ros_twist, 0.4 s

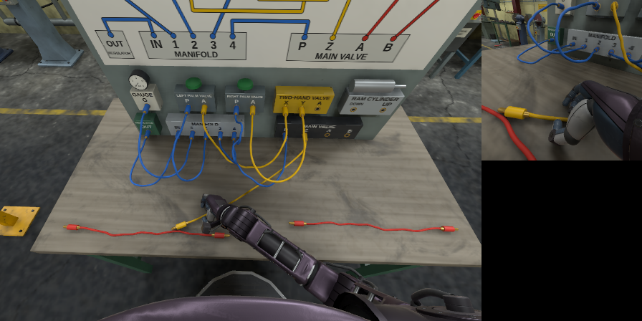R 352 128 801, -10 56 -82, 98 22 3, 17, tips 14 19 90, 14 60 91, 5 37 62, -8 34 55, -18 33 50. Base. Head 2 56. Camera 121 0 1445, 56 2 -83, 3 -100 0

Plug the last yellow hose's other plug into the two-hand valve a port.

twist: {linear: {x: -0.001, y: 0.047, z: 0.000}, angular: {x: 0.00, y: 0.00, z: 0.09}}
gripper: {position: 0.017}
thumb: {thumb_x: 0.000, thumb_y: 0.000, thumb_z: 0.000}
index: {index_x: 0.000, index_y: 0.000, index_z: 0.000}
middle: {middle_x: 0.000, middle_y: 0.000, middle_z: 0.000}
ring: {ring_x: 0.000, ring_y: 0.000, ring_z: 0.000}
little: {little_x: 0.000, little_y: 0.000, little_z: 0.000}
cmd_vel: {linear: {x: 0.000, y: 0.000}, angular: {z: 0.000}}
head: {pan: 0.00, tilt: 0.00}
